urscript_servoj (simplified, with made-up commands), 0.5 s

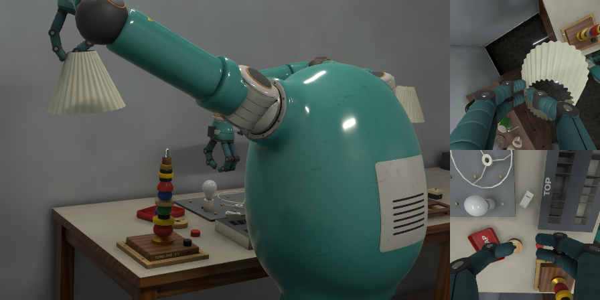R joints 96 53 -84 102 93 -77 -106, 461 -123 167, 0 1 -100, -99 10 0, 28, tips 0 -23 130, 12 22 131, -12 22 131. L joints 133 96 -86 97 -74 115 -100, 391 424 501, 13 17 -98, -61 -76 -21, 0, tips 0 8 145, 12 -6 147, -12 -6 146. Torso joints 473. Base. Camera -885 1181 601, 70 -69 -19, -69 -72 7
right: servoj([1.6717, 0.9289, -1.4710, 1.7756, 1.6301, -1.3485, -1.8525])
right: rq_move(198)
right: set_thumb([0.000, -0.023, 0.130])
right: set_index([0.012, 0.022, 0.131])
right: set_middle([-0.012, 0.022, 0.131])
left: servoj([2.3141, 1.6678, -1.4966, 1.6900, -1.2974, 2.0040, -1.7491])
left: rq_move(255)
left: set_thumb([0.000, 0.008, 0.145])
left: set_index([0.012, -0.006, 0.147])
left: set_middle([-0.012, -0.006, 0.146])
set_torso([0.473])
set_base([0.000, 0.000, 0.0000])

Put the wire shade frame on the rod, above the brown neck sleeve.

right: servoj([1.5083, 1.0639, -1.4880, 1.5611, 1.5989, -1.2508, -2.1739])
right: set_thumb([0.000, -0.024, 0.130])
right: set_middle([-0.012, 0.023, 0.131])
left: servoj([2.3156, 1.6677, -1.4957, 1.6893, -1.2974, 2.0057, -1.7491])
left: set_thumb([0.000, 0.001, 0.141])
left: set_index([0.012, -0.001, 0.144])
left: set_middle([-0.012, 0.000, 0.144])
